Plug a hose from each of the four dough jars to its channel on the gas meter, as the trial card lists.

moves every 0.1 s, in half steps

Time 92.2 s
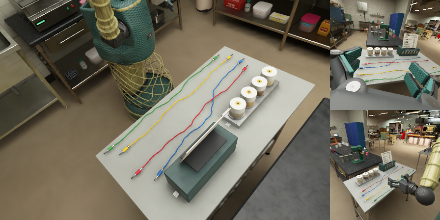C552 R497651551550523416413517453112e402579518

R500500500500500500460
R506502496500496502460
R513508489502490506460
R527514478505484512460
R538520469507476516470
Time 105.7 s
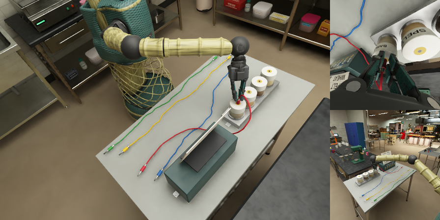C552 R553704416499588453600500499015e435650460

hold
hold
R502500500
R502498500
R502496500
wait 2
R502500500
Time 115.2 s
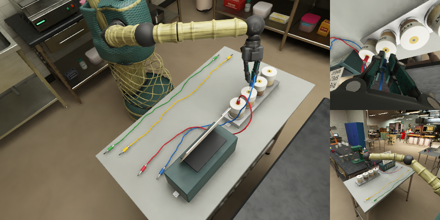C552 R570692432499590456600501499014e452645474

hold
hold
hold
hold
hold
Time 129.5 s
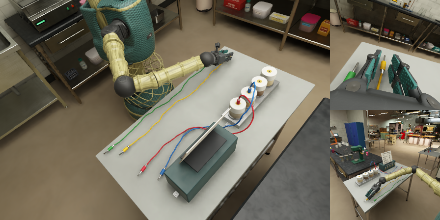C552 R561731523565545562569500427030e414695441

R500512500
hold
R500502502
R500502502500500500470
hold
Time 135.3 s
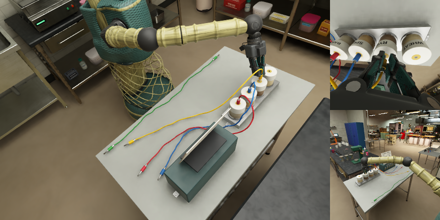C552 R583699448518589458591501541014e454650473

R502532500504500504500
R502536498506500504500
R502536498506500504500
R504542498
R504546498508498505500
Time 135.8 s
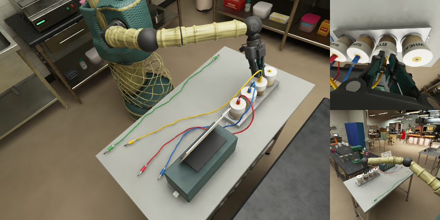C552 R583701448518589459591501541014e454652472

R504548498
hold
hold
hold
R502518500502500504500
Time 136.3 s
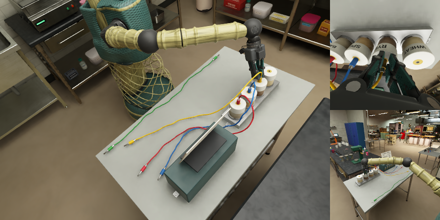C552 R583704447517590460591501541014e454653472

R502508502500500502500
R502498502500500502500
R502492502
R502490504498500500500
hold
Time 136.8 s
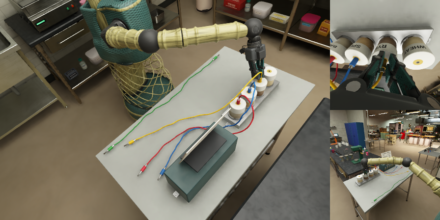C552 R583704448516590460591502541014e454652472

hold
R500496502
R500502502498500498516
hold
R502502502500498500500
hold
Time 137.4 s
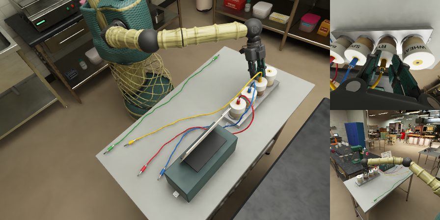C552 R584704448517590459591501541031e454652472

R498498504500500500500
R493488517502502500500
R486478531506504500509
R477478548514508497500
R472486558522514497500
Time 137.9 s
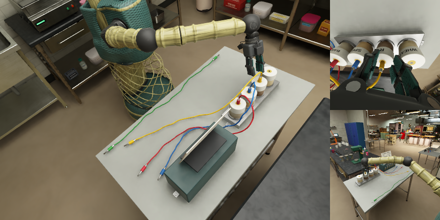C552 R581701454517592463592498538039e452650471

R470496560528516496500
R472504558532518496500
R474508554534518496500
R474508554534518496500
R474508554534518496500
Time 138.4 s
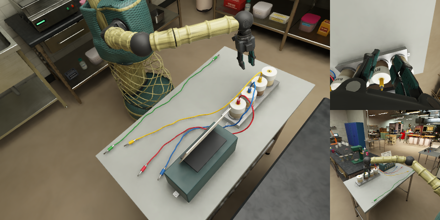C552 R573701470517598488597485520040e445651465

R472508554532518496500
R471510552532518494500
R472510554534518494500
R471508552534518496500
R473508552534518496500
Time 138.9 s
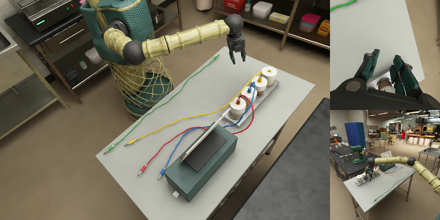C552 R565703484523597513597477498040e435657457

R473510552534518496500
R471512550534518496500
R469510550534518494500
R469510550534518494500
R469512550534518496500
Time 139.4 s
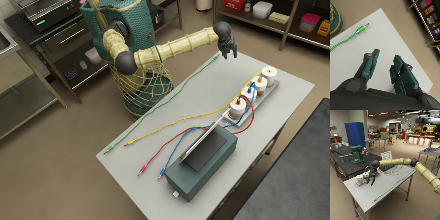C552 R558706498532587536594476474040e424665449

R471512550534518496500
R471512548534518494500
R469512548534516494500
R467512550534516494500
R469514548532518496500
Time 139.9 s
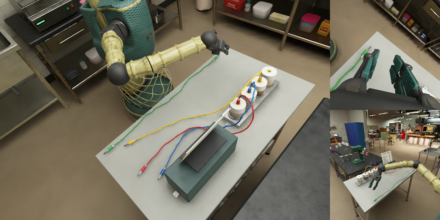C552 R549709512544571554586483453040e411674443

R469518546532518496500
R471526546534518494500
R473534542532518494500
R474538534530516496500
R482534525522510497500
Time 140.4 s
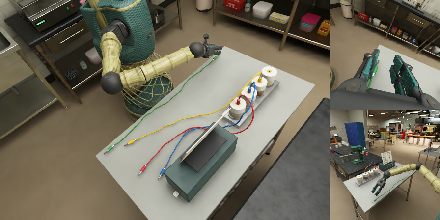C552 R542717524557552564576496435040e400684438

R489524517514506497500
R495514510508504497500
R496508506504502500500
R498506502502502500500
hold
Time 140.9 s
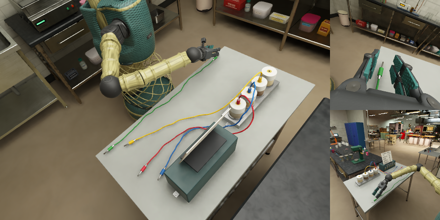C552 R540721526560546565573499432040e397688438

hold
hold
hold
R500512500500502500491
R500526500500504500500
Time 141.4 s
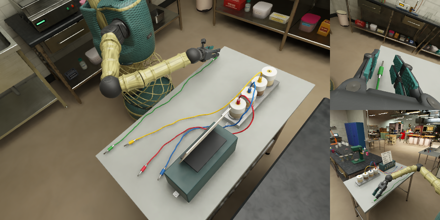C552 R540723526561546564573499431036e397689438

R498540500502508502500
R498544498502508502500
R498540500500506500500
R498528500
R500514502
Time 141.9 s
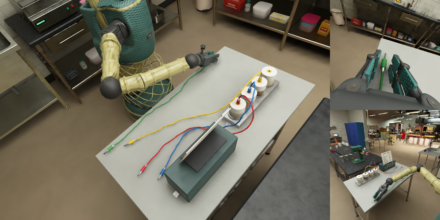C552 R540732525564545562569500428030e397691437

hold
R500502502500500500470
hold
hold
hold
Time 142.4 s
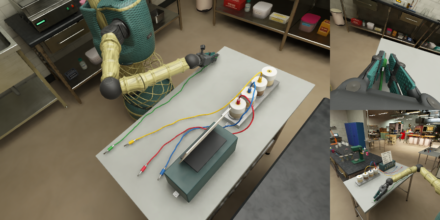C552 R540733526565545562569500428014e397691437

hold
hold
R504484500494496502500
R508466497486492503500
R512442495478488505500
R514426493472484506500
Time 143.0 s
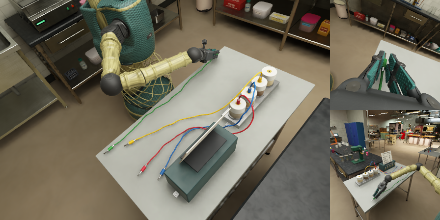C552 R541723524559554560574494433014e400685438

R519424487470482506500
R527432482470482506500
R532440474468482506500
R538448465468482506500
R543458459468482506500
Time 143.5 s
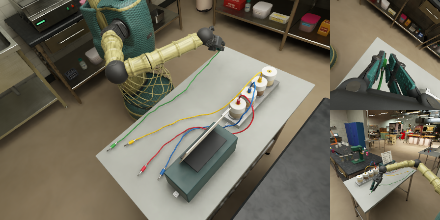C552 R549706517545573551585482451014e411670443

R547468453468482506500
R549472451468482506500
R551474450468482506500
R551474450466482506500
R551476450466482504500
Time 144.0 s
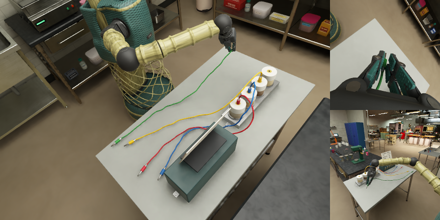C552 R563699503532588534594476474014e428660452

R549476453468482504500
R549476453468484506500
R549478453466484506500
R549478455466482504500
R547478455466482504500
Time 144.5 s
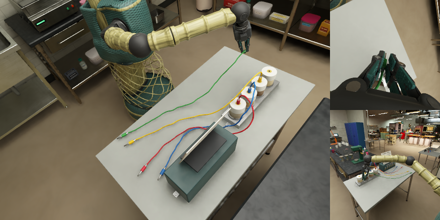C552 R576692490523597512597477497014e444651465

R547482453466482506500
R549482455466482506500
R547482457466482504500
R545482455466482504500
R545482453468480504500
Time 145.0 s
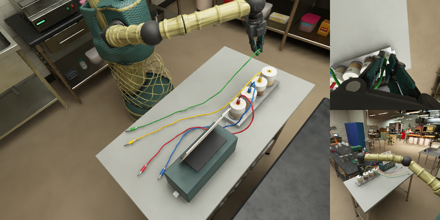C552 R588687477517597486597486520014e458646479

R545488455468480506500
R545494457466482504500
R541510459466482504500
R536524464470484504500
R526530472478488503500
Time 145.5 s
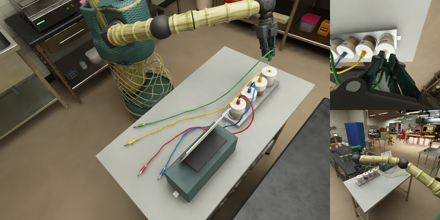C552 R599689466516591463593499538014e470648490

R517528483484492501500
R509520491490494501500
R504512496
R502506498
hold
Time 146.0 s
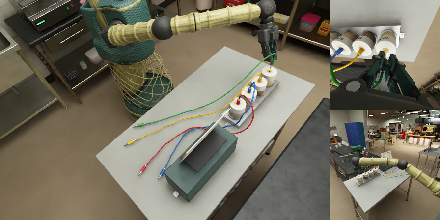C552 R601693464517589458591502541014e471650491

hold
hold
hold
R498506500498500500500
R496512500496500498500
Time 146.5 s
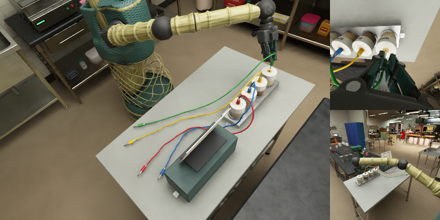C552 R600693464517589458591502541014e471650491

R498514500
R500512500
R500518502
R500522500
R498522500
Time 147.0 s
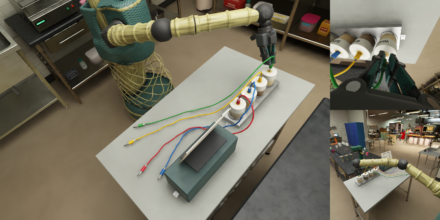C552 R600699464518588457591502541014e470651489

R500522500
R500522500502498502500
R502532498504498504500
R504538498506500506500
R504536500506502506500
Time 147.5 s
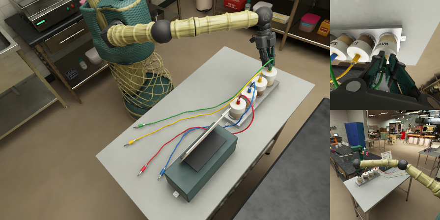C552 R600701464518589457591501541014e470652488

R504542500506500506500
R506546498509498507500
hold
R506542498
hold
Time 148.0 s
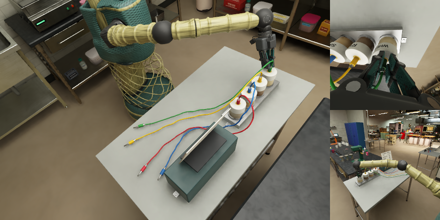C552 R600704463516589458591502541014e471654489

hold
R504518502502500500500
R500508504498500498500
R500500504
R502492502500498500500
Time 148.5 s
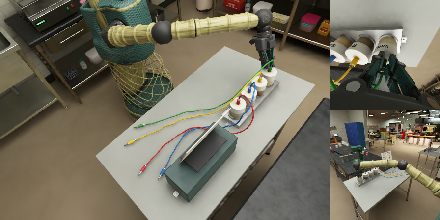C552 R600704464517589457591502541014e470653488

R502492504
hold
hold
R500496504
R500500504500498498516
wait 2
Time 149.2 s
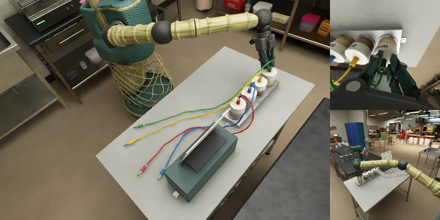C552 R600704464518589457591502541030e470653488

hold
hold
R500500500
hold
hold
R493488515498504498500
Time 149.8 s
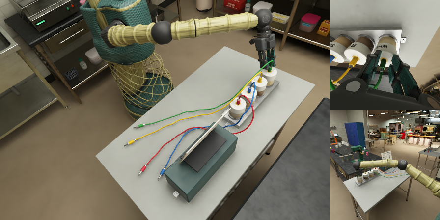C552 R600704464518589457591502542031e470653488

R484478529498508496509
R469474538497516492500
R456482535499526488500
R452492527499532486500
R453498519497534484500
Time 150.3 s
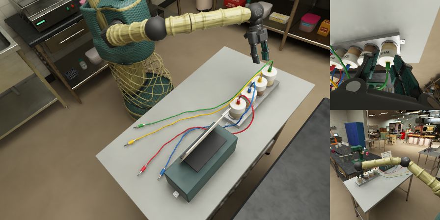C552 R591699472517586452597494524040e463644485

R453500519497534484500
R453500517497534484500
R455500515497534484500
R455500515497534486500
R455500515499534486500
